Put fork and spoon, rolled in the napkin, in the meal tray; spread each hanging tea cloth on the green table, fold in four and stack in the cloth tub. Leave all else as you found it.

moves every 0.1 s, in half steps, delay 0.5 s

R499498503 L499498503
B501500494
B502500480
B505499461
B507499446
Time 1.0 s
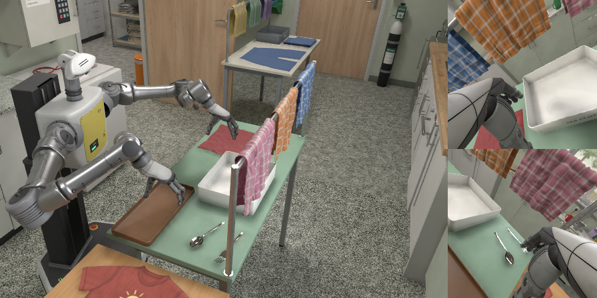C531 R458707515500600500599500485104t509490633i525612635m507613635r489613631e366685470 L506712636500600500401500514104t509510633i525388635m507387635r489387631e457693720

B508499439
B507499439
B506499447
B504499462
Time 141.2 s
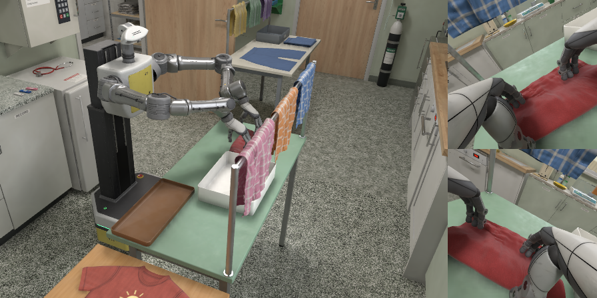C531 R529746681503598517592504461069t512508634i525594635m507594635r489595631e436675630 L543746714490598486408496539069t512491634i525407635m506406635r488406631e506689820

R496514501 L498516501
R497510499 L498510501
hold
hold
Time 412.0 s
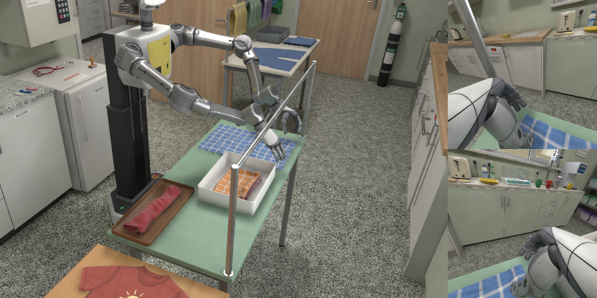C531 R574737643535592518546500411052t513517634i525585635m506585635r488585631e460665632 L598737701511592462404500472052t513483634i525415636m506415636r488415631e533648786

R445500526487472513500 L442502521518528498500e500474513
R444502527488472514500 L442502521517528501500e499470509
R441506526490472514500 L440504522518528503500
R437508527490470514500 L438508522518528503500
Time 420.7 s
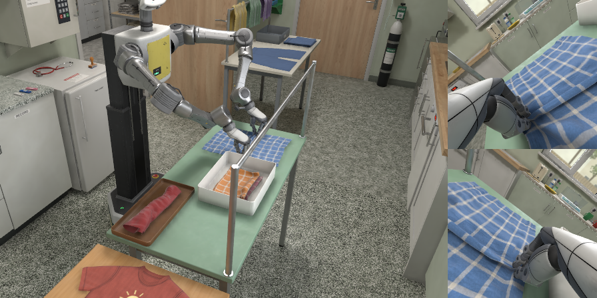C531 R533750659502600500592498460000t517540635i527551635m506554636r488551632e447659619 L558750716502600500408502539000t517461635i526448635m506446635r489449632e534642795

R496434499501496502500t504531487 L490432501t504470487
R491434499501496502500t504531486 L485434501501500502500t504470487
R491434497501496502500t504531486 L482436502t504470487
R491436497500496500500t504531486 L480436502501500502500t504470487e487448500
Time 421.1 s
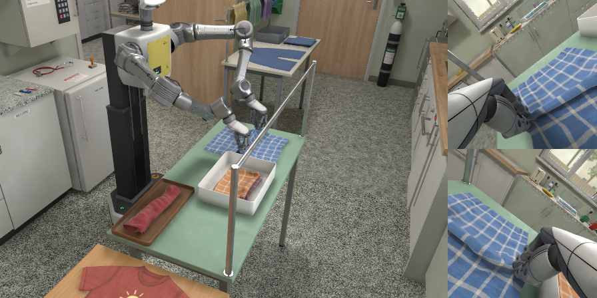C531 R533738660501600499592498461000t517540635i527551635m506554636r488551632e446650617 L557738716502600499408502540000t517460635i526448635m506446635r489449632e534632797

R489438497500492500500t504531486 L476438504501496502500t504470487
R489440497501488502500t504531486e481452494 L471440501501492502500t504470487
R488442495501484502500t504531486e479452494 L465444501502488499500t504470487
R487446494500484500500t504531486e474458492 L461446502502486499500t504470487
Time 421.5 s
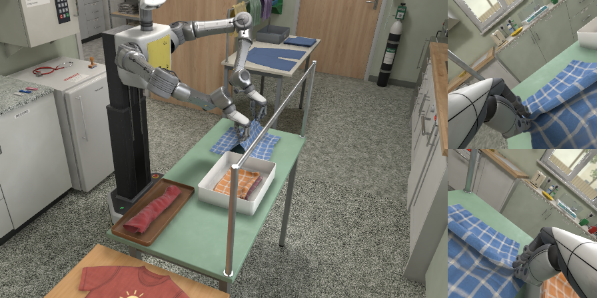C531 R532724659501600500593499464000t517540635i527551635m506555636r488551632e443640615 L554724716501600499408501540000t517460635i526448635m506446635r489449632e532621799

R485452494500484500500t504531486 L454450502500484500500t504470487
R485456494500484500500t504531486 L450456502500484500500t504470487
R485456494500482500500t504531486 L448460502500486500500t504470487e482462478
R485460494500482500500t504531486 L446462501503488501500t504470487e481462475
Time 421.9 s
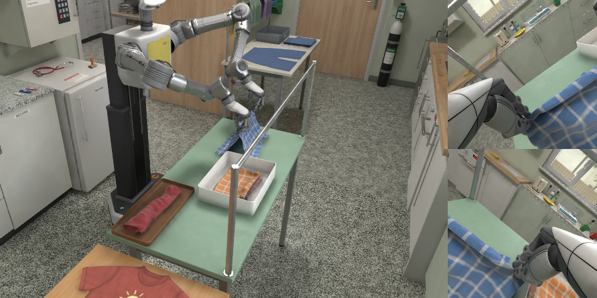C531 R530712658500600500596500471000t517540635i527551635m506555636r488551632e438631613 L549712716500600500406500535000t517460635i526448635m506446635r489449632e529610799

R485466492500484500500t504531486 L442464502503486501500t504470487e481466473
R483470493500484500500t504531486 L439470501500486500500t504470487e482472470
R482476495500482500500t504531486 L439476501500484500500t504470487
R482480495500482500500t504531486 L437482500501484502500t504470487
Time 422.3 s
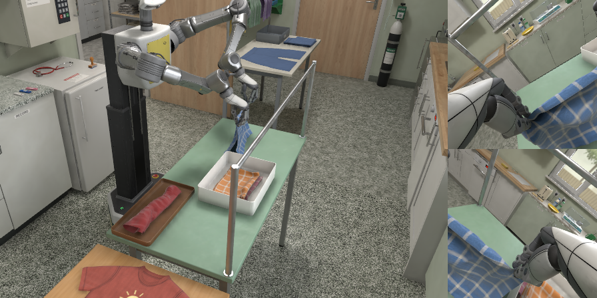C531 R527703657500600500598500483000t517541635i527551635m506555636r488551632e432624611 L539703716501600499403501525000t517460635i526448635m506446635r489449632e525602797

R480486496500480500500t504531486 L434486498503484501500t504470487
R480490496500478500500t504531486 L434492496502484499500t504470487
R479492499501478502500t504531486 L434494496500484500500t504470487
R477494501501480502500t504531487 L433494494500484500500t504470487e476486447
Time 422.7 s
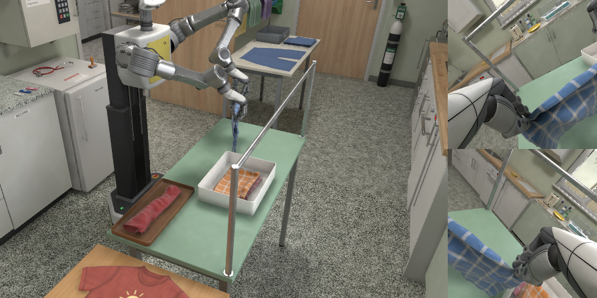C531 R524697655501600500600499495000t517541635i527551635m506555636r488551632e426619610 L527697716501600499401501515000t517460635i526448635m506446635r489449632e521595791

R478494503500480500500t504531487 L434496496501484502500t504470487e474486445
R475496502500480500500t504531487 L435496494501486502500t504470487e471488444
R477496501498482501500t504531486 L441496494500488500500t504470487
R482496502498486501500t504531486 L450498495500488500500t504470487
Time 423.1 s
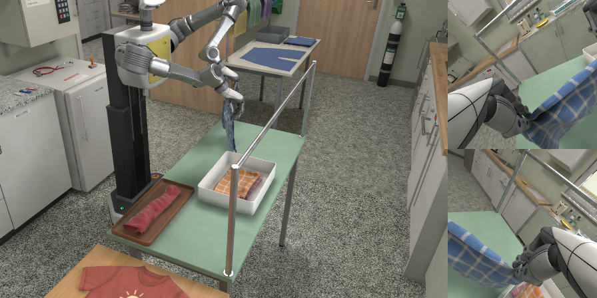C531 R520695654500600500600500510000t517541635i527551635m506555636r488551632e421617609 L514695715501600500400501503000t517460635i526448635m506446635r489449632e518592782

R487498504500490500500t504531486 L461498498501492502500t504470487
R493500504500492500500t504531486 L475500502501494502500t504470487
R502502506t504531486 L490502503t504470487
R511506509500496500500t504531486 L504506505500498500500t504470487
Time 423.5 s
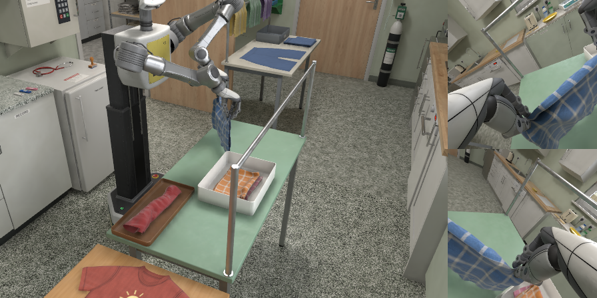C531 R515694654500600500597500523000t517541635i527552635m506555636r488551632e416614608 L501694713501600500400501493000t517460635i526448635m506446635r489449632e512589771

R521512512t504531486 L516512510500496500500t504470487
R530518515500496500500t504531486 L521518512500496500500t504470487
R539524517500496500500t504531486e553510514 L526524515500494500500t504470487
R544528519500494500500t504531486 L531530517500494500500t504470487
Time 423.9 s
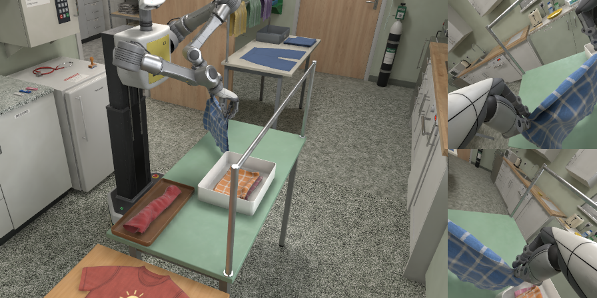C531 R514694654500600500596500529000t517541635i527552635m506555636r488551632e415614608 L496694713500600500401500488000t517460635i526448635m506446635r489449632e509588766

R545530521500494500500t504531486 L533532517500494500500t504470487
R543534522500494500500t504531486 L533534517500494500500t504470487
R543534522498494501500t504531486 L533534517498496501500t504470487
R540536521t504531486 L533538519499496503500t504470487
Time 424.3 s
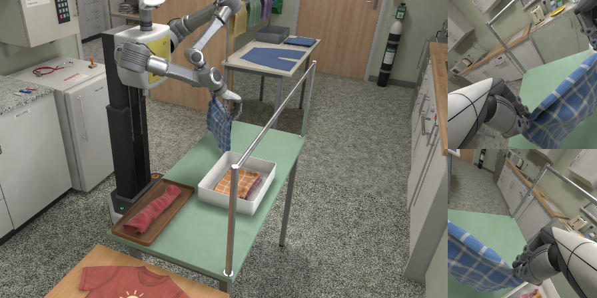C531 R520698656500600500595500532000t517541635i527552635m506555636r488551632e423616609 L500698714500600500401500485000t517460635i526448635m506446635r489449632e512591767

R538538519498498501500t504531486 L536540520499498503500t504470487
R538540519499498503500t504531486 L535542518497498503500t504470487e524534522
R537542517497498503500t504531486 L535542518497500505500t504470487
R535542518497500503500t504531486 L535542518497500505500t504470487
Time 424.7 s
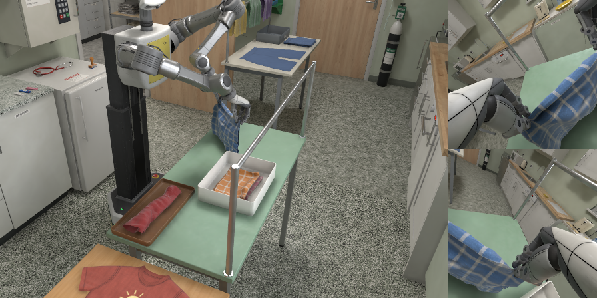C531 R529705660499600500593501536000t517541635i527552635m506555636r488551632e434619613 L507705717499600500402499481000t517460635i526448635m506446635r489449632e517597770

R535542518497500503500t504531486 L537542517497500503500t504470487e533554538
R536542520497500505500t504531486 L538542519497498503500t504470487e538568546
R538542519497500505500t504531486 L538542519497498505500t504470487e531560544
R540540519497500503500t504531486 L540542519497498505500t504470487e528560546
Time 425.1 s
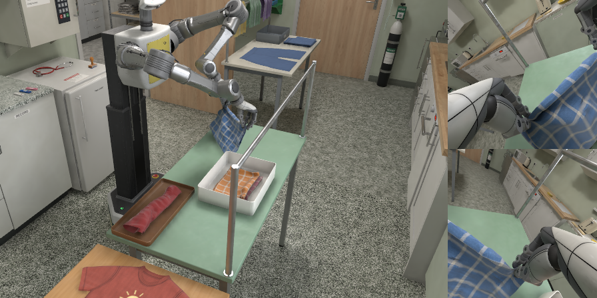C531 R537714663497600499593504537000t517541635i527552635m506555636r488551632e444625618 L514714720496600499402496480000t517460635i526448635m506446635r489449632e522604774

R537540517497500503500t504531486 L540540519497498505500t504470487e524564547
R537540517497500503500t504531486e551528547 L538540519497496505500t504470487e521556544
R539540517497500505500t504531486 L540540519497496505500t504470487e513542534
R539538517497500505500t504531486 L539540517497496505500t504470487e511534526
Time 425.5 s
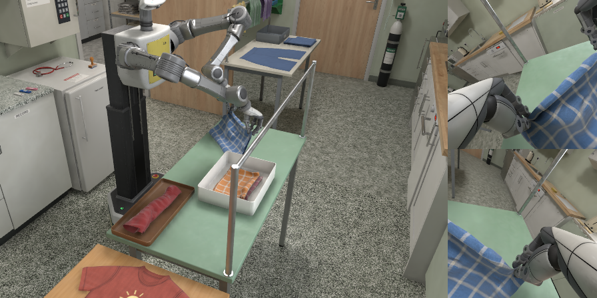C531 R545723667493600498593508537000t517541635i527552635m506555636r488551632e454630624 L522723723493600498402493479000t517460635i526448635m506446635r489449632e528615782

R539538517497500505500t504531486 L540538519497496503500t504470487e509532527
R540536519497500503500t504530486 L540536519497496503500t504470487e507528523
R540536521497500503500t504530486 L542536518497496505500t504470487
R542532520497500503500t504530486 L544532519497496505500t504470487
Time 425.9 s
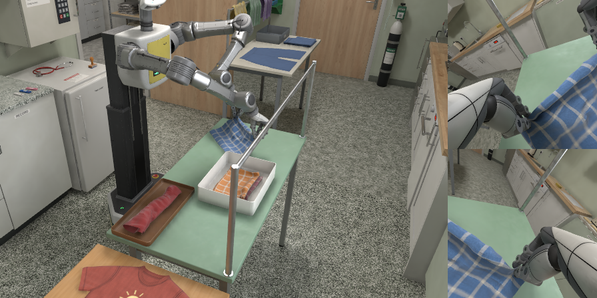C531 R554732670489599496592511537000t517541635i527552635m506555636r488551632e464635633 L531732727489599497403488477000t517460635i526448635m506446635r489449632e532625790

R542534520497500503500t504530487 L543534522497496505500t504470487
R544532519497500503500t504530487 L544532519497494505500t504470487
R539528517497500503500t504530487 L539528517499494504500t504470487
R532522515497500503500t504530487 L534522514499496503500t504470487
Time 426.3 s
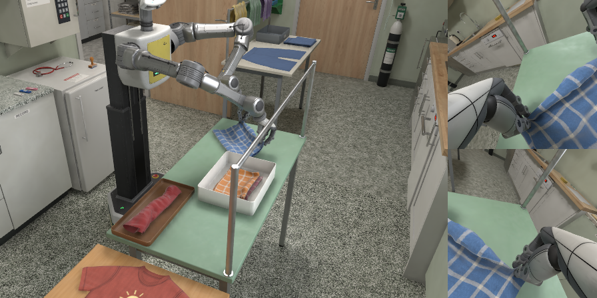C531 R562740673485599495592516537000t517541635i527552635m506555636r488551632e472644643 L539740730486599495404485475000t517460635i526448635m506446635r489449632e533631795

R523514512t504530487 L525514511499498503500t504470487
R513508508t504530487 L517508507t504470487
R505502503t504530487 L508502504500498500500t504470487e500502494
Rt504530487 Lt504470487
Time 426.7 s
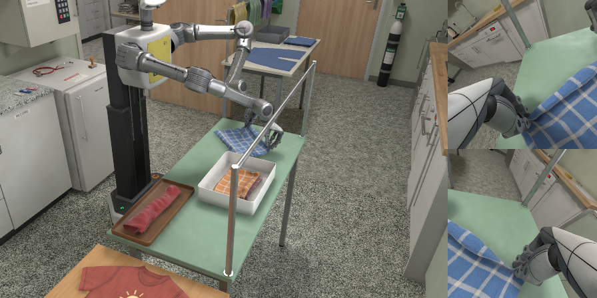C531 R571747677482598493591520537000t517541635i527552635m506555636r488551632e479656656 L548747734481598493406480472000t517460635i526448635m506446635r489449632e534636800

Rt504530487 Lt504470487
Rt504530487 L497498499499500498500t504470487
Rt504530487 Lt504470487
Rt504530487 Lt504470487
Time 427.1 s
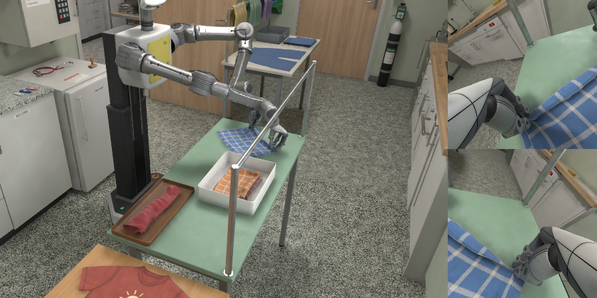C531 R576750679481598492591521537000t517541635i527552635m506555636r488551632e481662665 L553750736480598492407479471000t517460635i526448635m506446635r489449632e534638801

Rt504530487 Lt504470487
Rt504530487 Lt504470487
R491496499t504530487 Lt504470487
R489496499t504530487 L497498499t504470487
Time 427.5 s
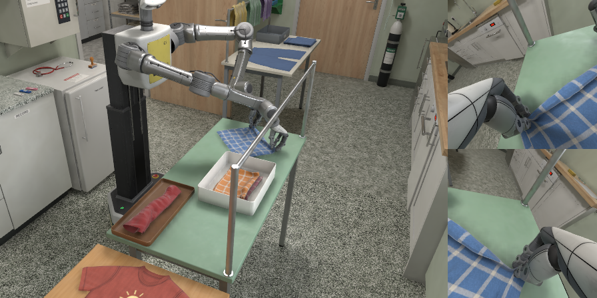C531 R576750679481598492591520536000t517541635i527552635m506555636r488551632e481662665 L553750736481598492407479470000t517460635i526448635m506446635r489449632e534637801

Rt504530487 Lt504470487
Rt504530487 Lt504470487
R494494500500500500500t504530487 Lt504470487
Rt504530487 Lt504470487
Rt503528488i494487494m500491496r500502500 Lt503472488i495514493m500507496r500498500
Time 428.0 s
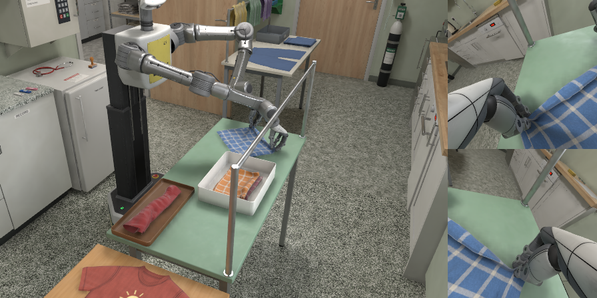C531 R575750679481598492591520536000t517541635i527552635m506555636r488551632e481661664 L553750736481598492407479470000t517460635i526448635m506446635r489449632e534637801

Rt500511495i497500499m500504499r500512501 Lt501488495i499497500m500494500r500492500
R496496501501500497500t497487499i499520501m500521500r500524501 L498498501501500497500t498511499i501479502m500478501r500471502
Rt496475500i498530501m499527500r500533501 L500496500t496523500i502474501m499472501r500470501
R496494501503500495500t495471500i498530499m500522500r500523499 L500494500503500495500t495528501i499476500m500477500r500480500
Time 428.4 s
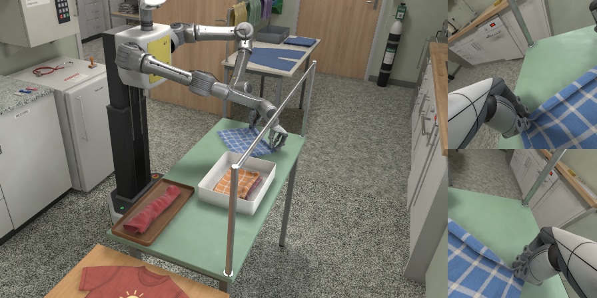C531 R575750678481598492591521536000t517541635i527552635m506555636r488551632e481661664 L553750736481598492407479470000t517460635i526448635m506446635r489449632e534637801

R497494503503500495500t497483500i498518499m500513499 L500494500502500493500t497517500i499484498m500487499r500492498
R496492501502500493500t499495499i499506499 L498494501502500493500r500495498
R496492501502500493500m500503500 L498494501503500495500m500498500
R496492501502500493500t500501500 L500494500503500495500i500499500
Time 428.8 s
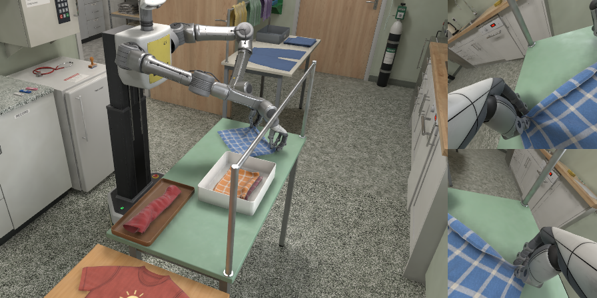C531 R576750678482598493591520537021t516533634i526567636m507572636r488573633e481661664 L553750736482598493407480470021t516467634i526431637m507428636r488426633e534637800

R497492503503500495500 L500492500502498493500r500499500
R496492501503500495500 L500492500502498493500t500499500
R496490501504500492500 L498492501503498495500
R496490499502500493500 L498492501503500495500e501516502
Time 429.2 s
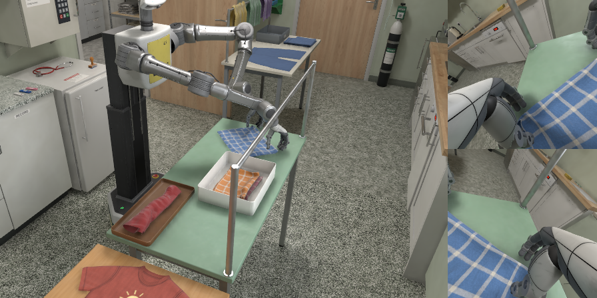C531 R576749679486599494592515537052t513516634i525585635m507584635r488585631e480660660 L553749736486599494406485470052t513483634i525415635m507415635r488416631e534637799

R496490501503500495500 L498492501503500495500e501518504
R496492501503500495500 L499494503503498495500e501518502
R496492501 L500494500e500512500
Re501502504 L497498499501500497500e501510497
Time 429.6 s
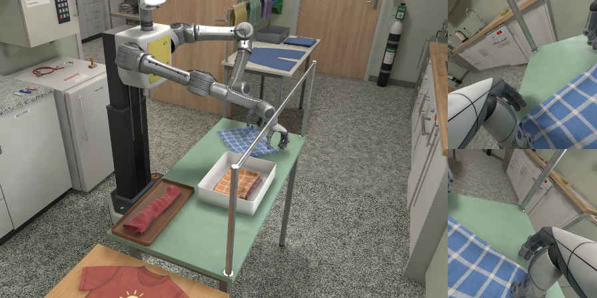C531 R577748679490599496592511537052t513517634i525585635m507585635r488585631e479659658 L554748736490599496406489469052t513483634i525415635m507415635r488415631e534637798

Le500498494
hold
hold
hold
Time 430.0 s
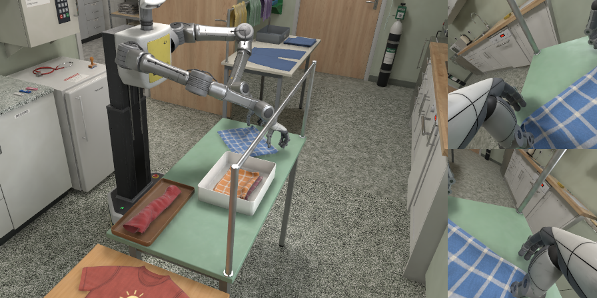C531 R577747679493600498593507537052t513517634i525585635m507585635r488585631e478658655 L554747736493600497406492468052t513483634i525415635m507415635r488415631e534640800

hold
hold
R496496501
hold
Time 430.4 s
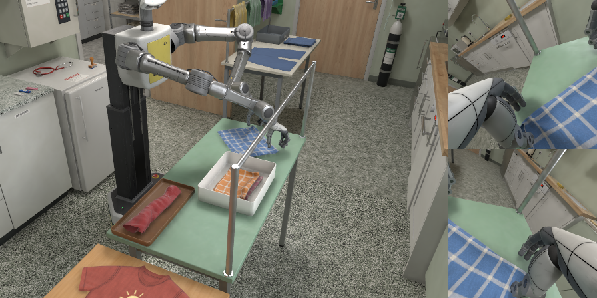C531 R577747679493600498592507537052t513517634i525585635m507585635r488585631e478656656 L554747736494600497405493468052t513483634i525415635m507415635r488415631e534639799

R496498501
R496498501
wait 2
R494488500501500497500 L496490501501500497500
R494478500501500496500 L494478500501500496500
R489464497501502491500 L491466497502500493500
R484456497505504488500 L488458495503504491500
R475460493503512491500 L492462494503514491500
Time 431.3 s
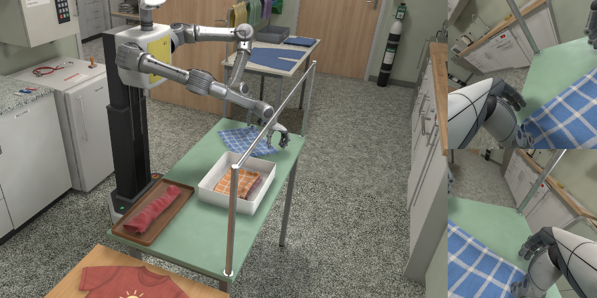C531 R577747679493600498592507537052t513517634i525585635m507585635r488585631e479657656 L554747736494600497405493468052t513483634i525415635m507415635r488415631e534639799

R466476492503520497500 L498476492503526495500
R455488491504526499500 L503486491499532498500
R446492490504528499500e466502446 L510490491497534499500e499490517
R440494490502528499500 L511490488497536499500
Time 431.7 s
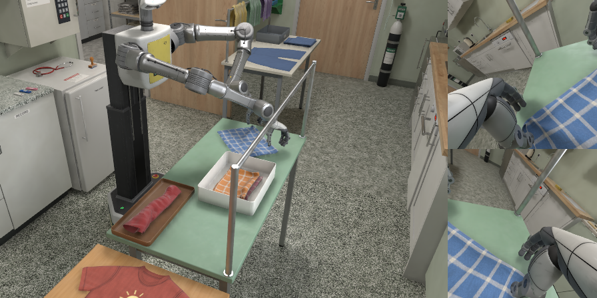C531 R577742679497600498593503537052t513517634i525585635m507585635r488585631e476650650 L554742736497600498405497468052t513483634i525415635m507415635r488415631e534636799

R436492489502528499500 L515490487497536499500
R434492492504528499500 L515492487497534499500
R434494492504526501500 L517494488497534499500
R436498496503526501500 L515496489498534501500
